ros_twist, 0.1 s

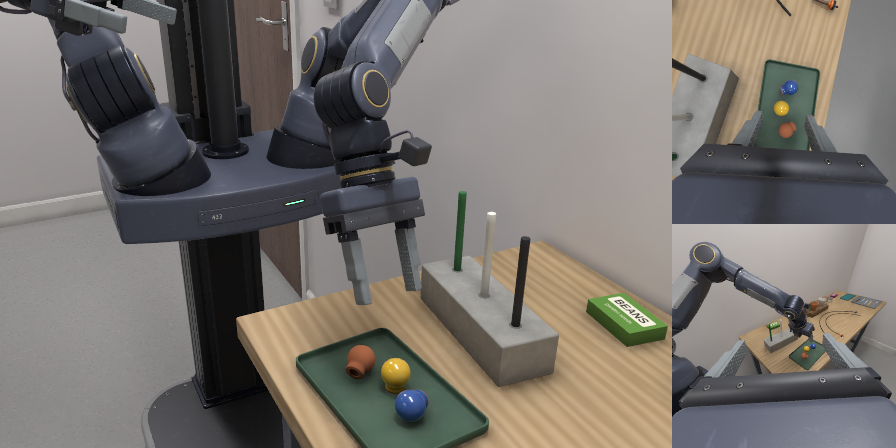R 291 -175 409, 64 73 -26, 76 -65 6, 110. L 598 12 131, 43 -1 -90, 14 -99 8, 61. Camera 1176 -316 521, -83 38 -42, 42 91 -2

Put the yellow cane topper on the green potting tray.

finished: true
